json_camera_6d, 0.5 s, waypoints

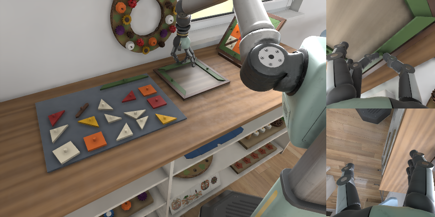R 729 -205 861, -2 75 66, -75 -45 49, 126, tips 0 -75 145, 23 74 147, 0 74 147, -23 74 147. L 96 -270 1196, -2 74 67, -96 -20 19, 7, tips 0 14 144, 23 -79 144, 0 -11 146, -23 -78 145. Base. Camera 646, 3 -74 -67
{"right": {"position": [0.729, -0.205, 0.861], "rotation": [-0.665, 0.479, -0.573, -0.746, -0.452, 0.489], "gripper": 0.126, "thumb": [0.000, -0.075, 0.145], "index": [0.023, 0.074, 0.147], "middle": [0.000, 0.074, 0.147], "ring": [-0.023, 0.074, 0.147]}, "left": {"position": [0.096, -0.270, 1.196], "rotation": [-0.279, 0.641, -0.715, -0.960, -0.201, 0.194], "gripper": 0.007, "thumb": [0.000, 0.014, 0.144], "index": [0.023, -0.079, 0.144], "middle": [0.000, -0.011, 0.146], "ring": [-0.023, -0.078, 0.145]}, "base": [0.000, 0.000, 0.000]}

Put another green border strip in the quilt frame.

{"right": {"position": [0.729, -0.205, 0.861], "rotation": [-0.665, 0.479, -0.573, -0.746, -0.452, 0.489], "gripper": 0.126, "thumb": [0.000, -0.075, 0.145], "index": [0.023, 0.074, 0.147], "middle": [0.000, 0.074, 0.147], "ring": [-0.023, 0.074, 0.147]}, "left": {"position": [0.093, -0.272, 1.199], "rotation": [-0.272, 0.642, -0.716, -0.962, -0.196, 0.190], "gripper": 0.000, "thumb": [0.000, 0.007, 0.142], "index": [0.023, -0.077, 0.145], "middle": [0.000, 0.001, 0.141], "ring": [-0.023, -0.078, 0.145]}, "base": [0.000, 0.000, -0.001]}
